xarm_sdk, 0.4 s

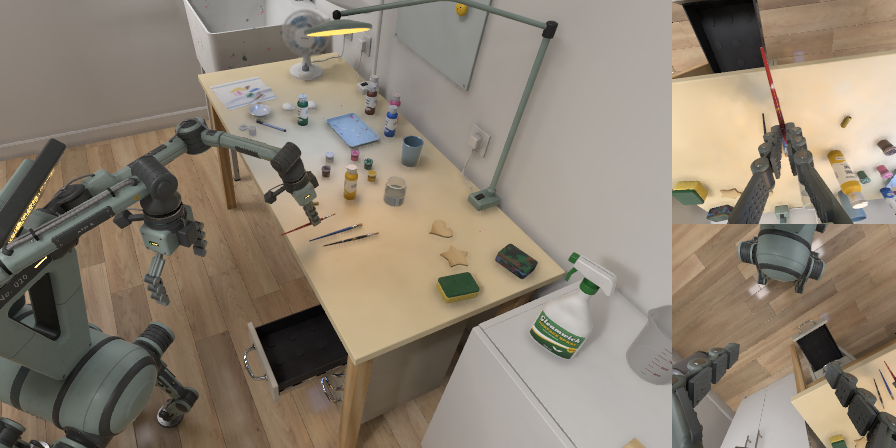R 476 72 602, 0 0 -100, 0 100 0, 116. L 579 504 415, 21 24 -95, -77 64 0, 7. Camera 913 -381 1319, -21 68 -70, 94 33 5
right.set_servo_cartesian([475.9, 72.0, 601.8, -180.0, 0.0, 180.0])
right.set_gripper_position(850)
left.set_servo_cartesian([579.3, 503.6, 414.8, -179.8, 18.6, -129.5])
left.set_gripper_position(51)

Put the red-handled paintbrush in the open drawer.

right.set_servo_cartesian([476.0, 71.7, 601.7, -180.0, 0.0, 180.0])
left.set_servo_cartesian([547.3, 411.7, 410.8, -180.1, 18.1, -131.4])
left.set_gripper_position(3)
